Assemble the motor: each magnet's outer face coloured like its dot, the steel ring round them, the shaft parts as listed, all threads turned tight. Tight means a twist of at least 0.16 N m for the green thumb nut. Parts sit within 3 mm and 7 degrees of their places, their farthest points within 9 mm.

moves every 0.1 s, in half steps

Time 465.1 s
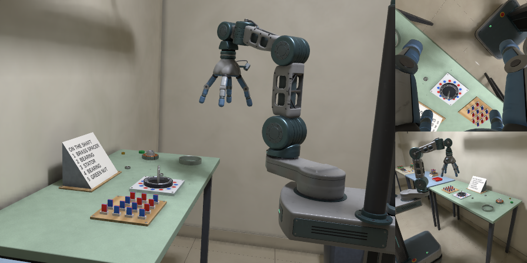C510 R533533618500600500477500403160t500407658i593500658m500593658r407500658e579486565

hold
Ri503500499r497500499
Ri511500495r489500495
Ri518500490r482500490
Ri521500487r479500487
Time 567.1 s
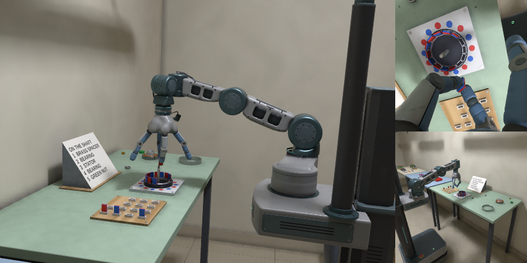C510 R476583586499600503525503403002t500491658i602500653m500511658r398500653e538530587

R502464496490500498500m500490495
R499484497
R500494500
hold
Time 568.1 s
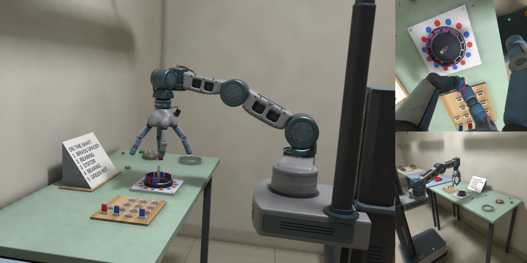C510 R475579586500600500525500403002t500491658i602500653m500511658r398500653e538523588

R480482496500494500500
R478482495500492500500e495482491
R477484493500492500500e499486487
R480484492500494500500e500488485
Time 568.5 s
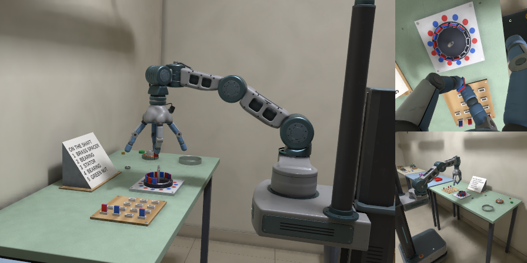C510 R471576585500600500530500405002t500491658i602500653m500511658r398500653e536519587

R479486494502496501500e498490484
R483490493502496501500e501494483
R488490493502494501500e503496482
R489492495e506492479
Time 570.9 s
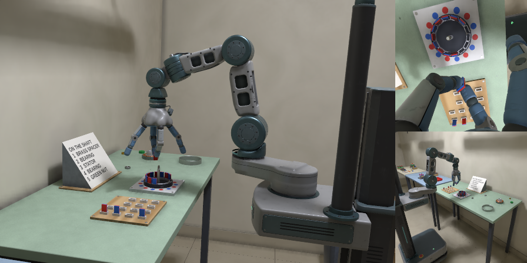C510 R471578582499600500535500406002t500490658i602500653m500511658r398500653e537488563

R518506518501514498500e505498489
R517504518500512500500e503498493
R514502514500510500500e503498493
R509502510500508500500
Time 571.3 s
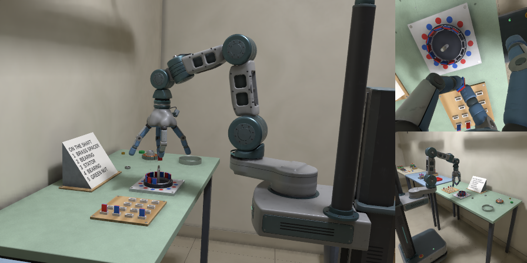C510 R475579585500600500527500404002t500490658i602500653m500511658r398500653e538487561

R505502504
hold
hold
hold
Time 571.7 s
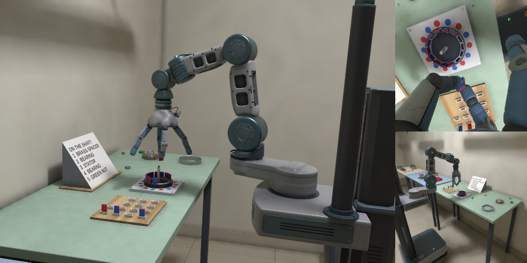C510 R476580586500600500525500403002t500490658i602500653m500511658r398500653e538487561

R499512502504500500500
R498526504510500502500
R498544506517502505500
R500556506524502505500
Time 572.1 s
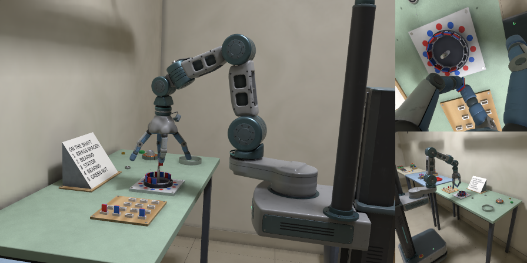C510 R475586587498600508524509403002t500490658i602500653m500511658r398500653e537488560

R500562506524500505500
R498558504522498505500
R501546503
R503534499
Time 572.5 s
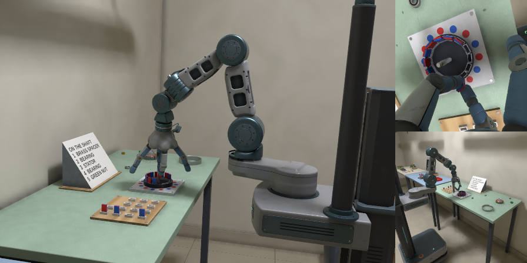C510 R475596588495598520524520405002t500490658i602500653m500511658r398500653e532488558

R500524500
R500520500
hold
R500504500
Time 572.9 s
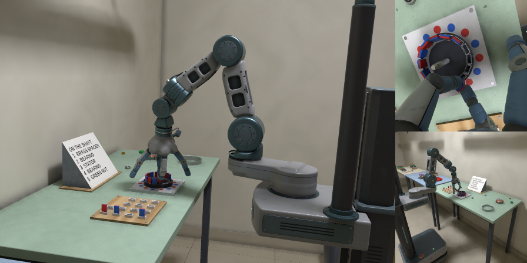C510 R475601588495598520524521405002t500490658i602500653m500511658r398500653e529489559

R500500500
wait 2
R500508500
R500516500
R500516500502502501500
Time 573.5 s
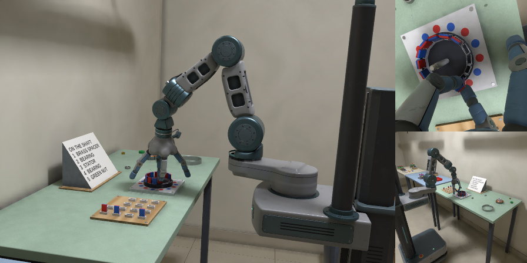C510 R475602588495598520524521405002t500490658i602500653m500511658r398500653e528489559

R502512501
R501510503506500502500
R498508504507498503500
R498506504508500501500
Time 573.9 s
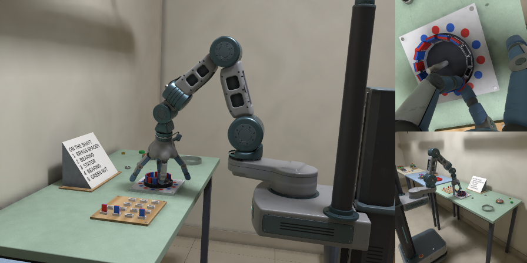C510 R475605589494597523524524406002t500490658i602500653m500511658r398500653e527490559

R498504504508500501500
hold
hold
Rt500505498m500493497
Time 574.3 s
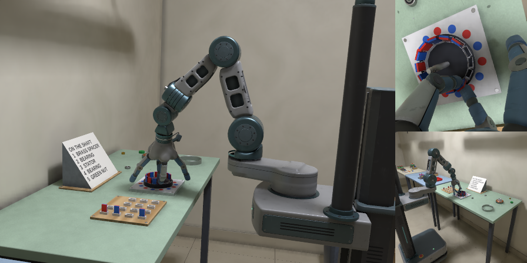C510 R475605589493596527524527407002t500490658i602500653m500510657r398500653e526490558

Rt500502499m500498499
Rt500499500m500501500
Rt500497500m500503500
Rt500495500m500505500
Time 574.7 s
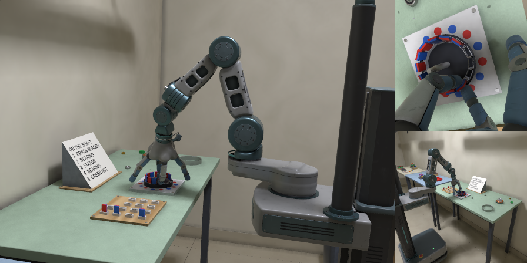C510 R475605589493596527524527407005t500488659i602500653m500512658r398500653e526490558

Rt500493499i511500494m500507500r489500494
Rt500496499i516500490m500503500r484500490
Rt500499499i517500489r486500490
Ri512500491r491500493
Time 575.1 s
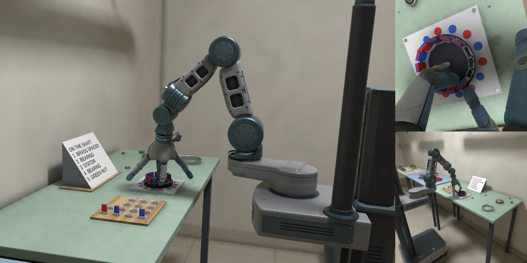C510 R475605589493596527524528407016t500483658i616500645m500517658r384500645e526490558

R500488500i507500494r494500495
R501476498i504500496r494500495
R499474493
R493480484500502500500
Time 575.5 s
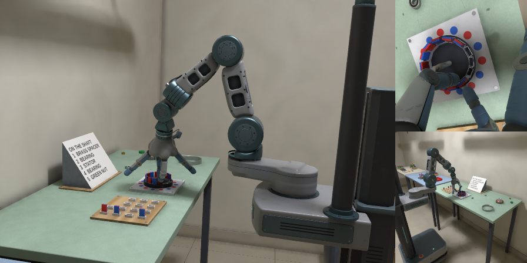C510 R475601589493596527524528407015t500483658i623500639m500517658r377500639e529489557

R483486463496506498500i501500499
R474490442494508498500
R467492422492514499500
R464496409488518497500
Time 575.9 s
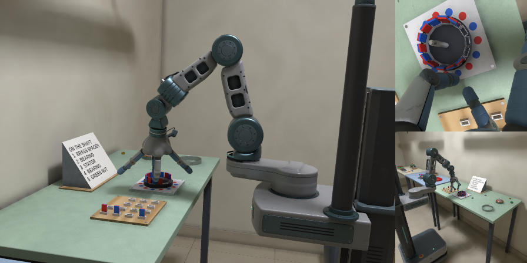C510 R470599578496597524518524405015t500483658i624500638m500517658r376500639e527489552

R459498405486520498500
R457500405487522499500
R460500403487522499500
R460500402485520500500
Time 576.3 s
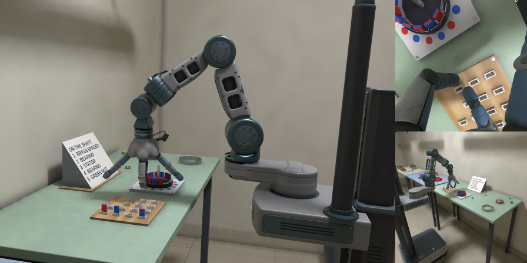C510 R462599557500599515503515401015t500483658i624500638m500517658r376500639e519491544

R460500403485520500500
R459500405487520501500
R459504405487520501500
R462508409486520503500
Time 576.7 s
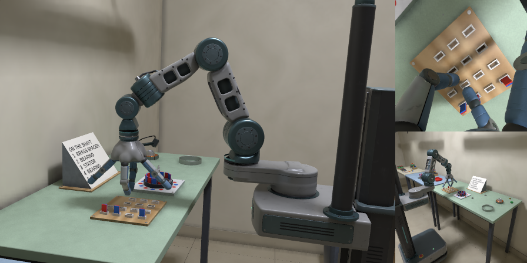C510 R454599536501600506488506401015t500483658i624500638m500517658r376500639e513493537

R468514424490516503500
R475518440493508501500
R485524463495504502500
R493530486
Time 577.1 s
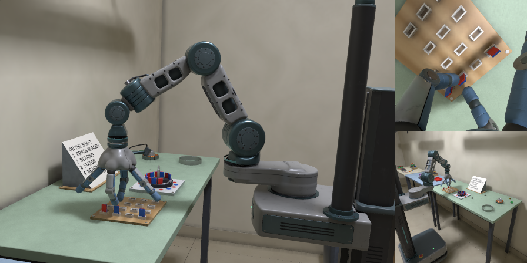C510 R448603523500600500480500402015t500483658i624500638m500517658r376500639e507497532

R500528500
R500522500
R500514500
hold
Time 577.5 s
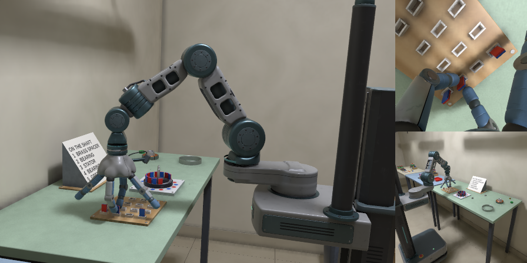C510 R448607523500600500479500402015t500483658i624500638m500517658r376500639e505498532

hold
R502498501
hold
Rt500505500m500495500
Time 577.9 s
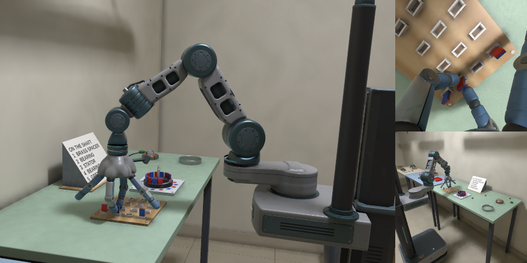C510 R448608523500600500480500402014t500483658i624500638m500516658r376500639e505498532

hold
Rt500505500m500495500
Rt500506500m500494500
Rt500506500m500495500
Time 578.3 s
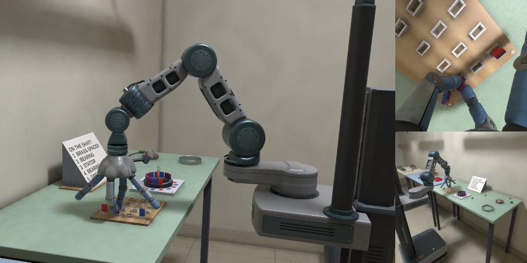C510 R448608523500600500480500402004t500489658i624500638m500511658r376500639e505498532

Rt500502499m500497498
Rt500504496i498500502m500492494r502500502
Ri494500505m500491494r506500505
R500494500t500506497i493500506m500490495r507500506
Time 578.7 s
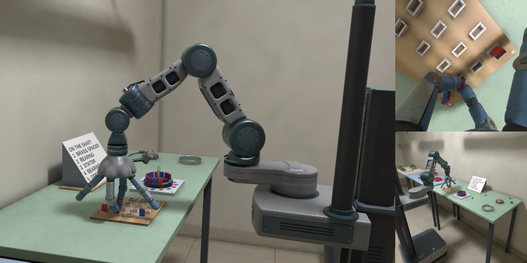C510 R448608523500600500480500402002t500490657i620500642m500510657r380500642e505498532

R500484500i493500506m500491496r507500505
R501472503i493500505r507500505
R504462510502498501500i493500505r507500505
R513456527503490499500r507500505
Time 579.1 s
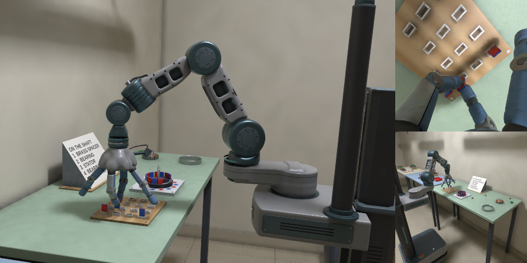C510 R449601524499600500481500402002t500490658i612500648m500511658r388500648e508496532

R525460549505480498500i494500504r507500505
R534472570507472499500i494500504r506500504
R540482581507468499500
R542490587507466499500
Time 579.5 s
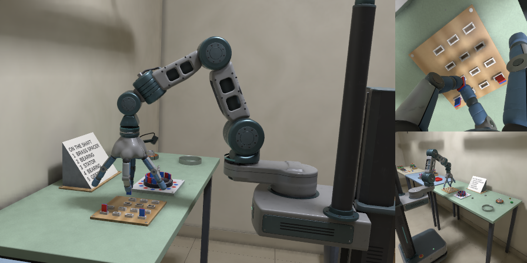C510 R456596539500600505501505400002t500490658i606500652m500511658r395500652e516492539

R543498589509464499500
R543500589511464500500
R544500587510464502500
R544500587508464501500
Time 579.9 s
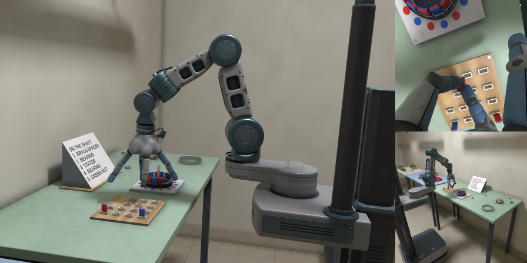C510 R465596558497599511527511404002t500490658i606500652m500511658r395500652e525489547

R544500587508464501500e545490532
R543500589509464504500e546492530
R544500587509464504500
R544502587507466503500
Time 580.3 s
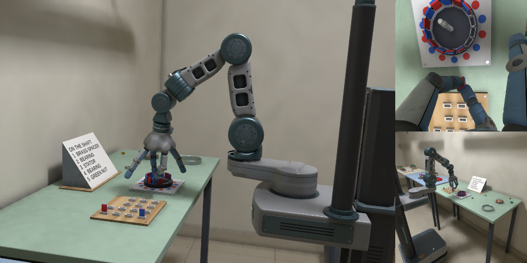C510 R473596574491599514548517414002t500490658i606500652m500511658r395500652e534488555

R541504584506468502500
R537508569506476502500
R527512550504486502500
R514516529
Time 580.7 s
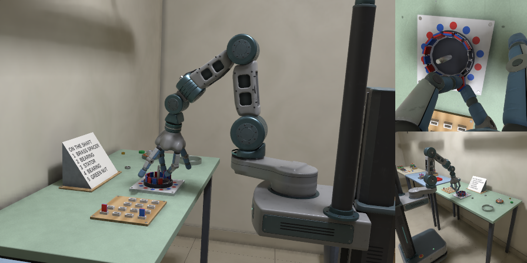C510 R480598590487598516563521425002t500490658i606500652m500511658r395500652e540487562

R505520513
R503518503
hold
hold
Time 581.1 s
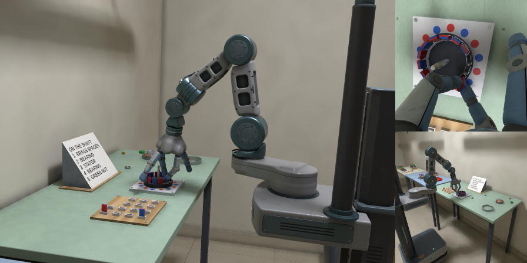C510 R481601591487598516563520425002t500490658i606500652m500511658r395500652e539488563

hold
R500508500
R500518500
R500518500502500501500
R500514500
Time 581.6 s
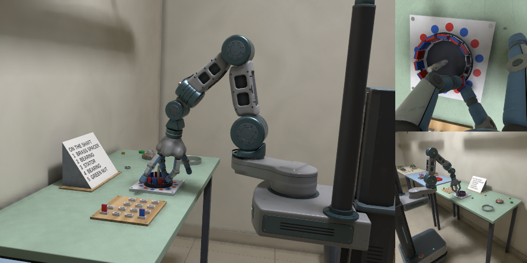C510 R481603591487598516562521425002t500490658i606500652m500511658r395500652e537488564

R500510500505500504500
R497508503506500507500
R497504503506500507500
R498504504505500504500
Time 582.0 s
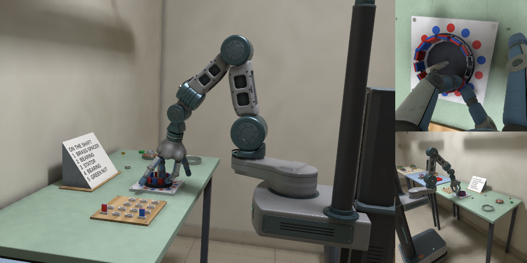C510 R480605592483597520562526426002t500490658i606500652m500510658r395500652e536488563

hold
R499502502502500501500
hold
hold
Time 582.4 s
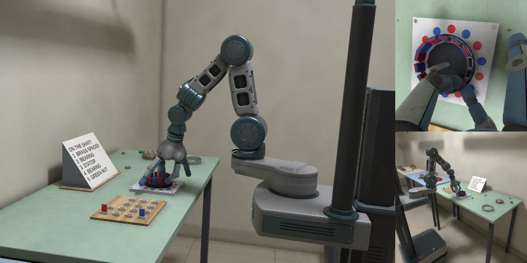C510 R480605592483596521562527426002t500490658i606500652m500510657r395500652e536488563

Rt500505498m500493497
Rt500502499m500498499
Rt500499500m500501500
Rt500497500m500503500
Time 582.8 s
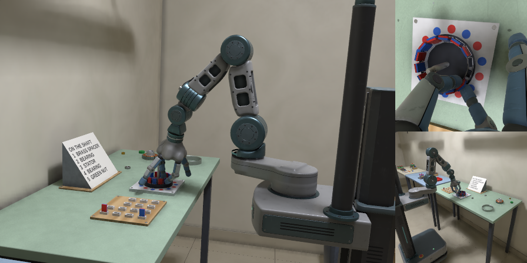C510 R480605592483596521561527426003t500489658i606500652m500511658r395500652e536488563

Rt500495500m500505500
Rt500495499i509500494m500506500r491500494
Rt500497499i512500492m500504500r488500491
Ri514500489m500501500r488500491
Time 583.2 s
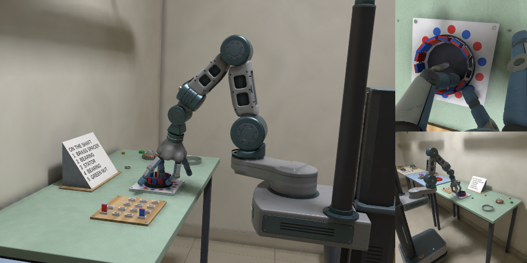C510 R480606592483596521561527426014t500483657i612500648m500517658r388500648e536488563

R500498500r489500491
R500486500i507500494
R499476497i504500496r495500496
R499474491r497500497
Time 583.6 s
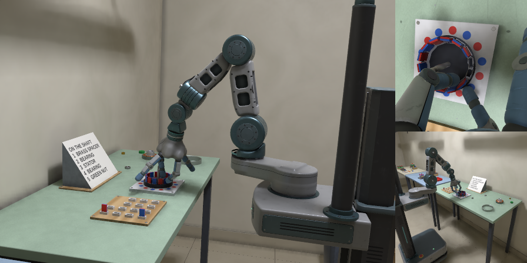C510 R480603592483596521561527426014t500483657i622500640m500516658r378500640e538488562

R495478481500502500500
R491486459498510499500i501500499
R487490436495518496500
R484494422493526495500r500500501
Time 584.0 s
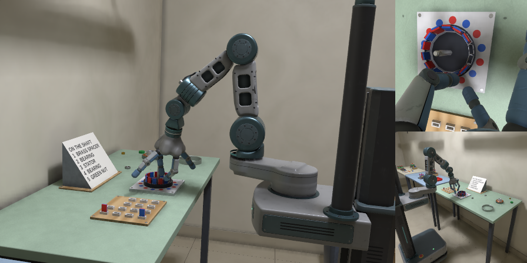C510 R479600584485597521557526422014t500483657i624500638m500516658r377500638e539487558

R483496415492530494500
R484498411490534494500r499500500
R483498411489534495500
R484500411489534495500
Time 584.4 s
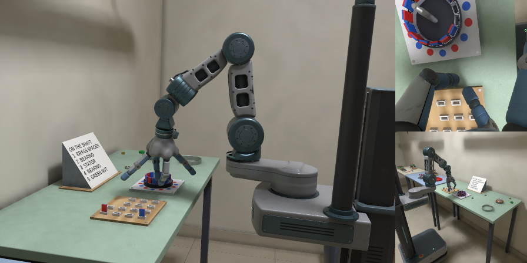C510 R476599568492598518540519410014t500483657i624500638m500516658r376500638e534487550

R484500413489534495500
R484500413488536497500
R484502413490536498500
R484500411489534500500
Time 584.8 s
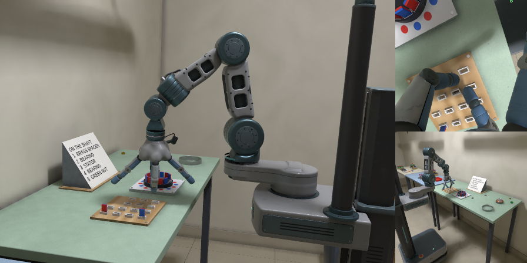C510 R473599547499599511513511401014t500483657i624500638m500516658r375500638e529488542

R484502411487534499500
R484502413487534499500
R483506415489534500500
R486512423491526501500
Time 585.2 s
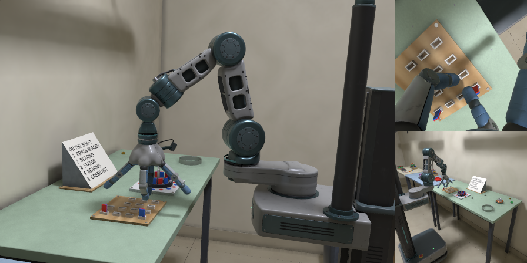C510 R469600528501600503488503401014t500483657i624500638m500516658r375500638e524489535

R489518437493518501500
R494526463
R499530482
R500528496499500502500
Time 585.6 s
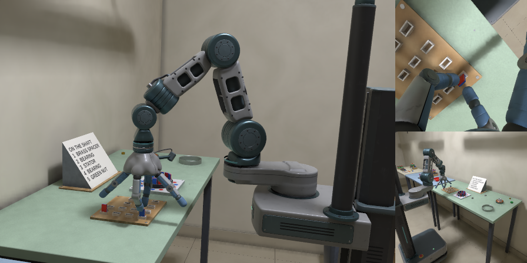C510 R468605519501600500480500402014t500483657i624500638m500516658r375500638e520491530

R500522500
R499512502
hold
hold
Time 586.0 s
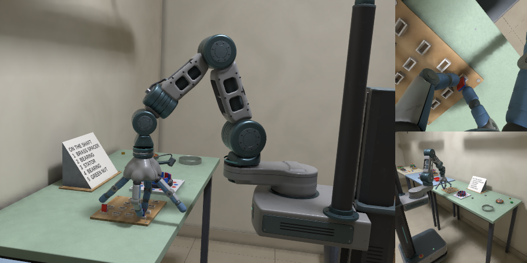C510 R468608519500600500480500402014t500483657i624500638m500516658r375500638e518491530

hold
Rt500505500m500495500
hold
Rt500505500m500494500
Rt500505500m500494500
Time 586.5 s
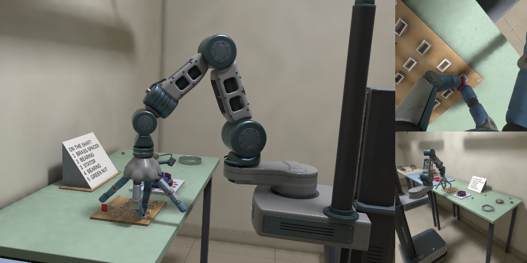C510 R468608519500600500480500402005t500488657i624500638m500512658r375500638e518491530

Rt500505500m500494500
Rt500502498i499500501m500495497r501500501
Rt500504496i495500504m500491494r504500504
Ri493500506r507500506
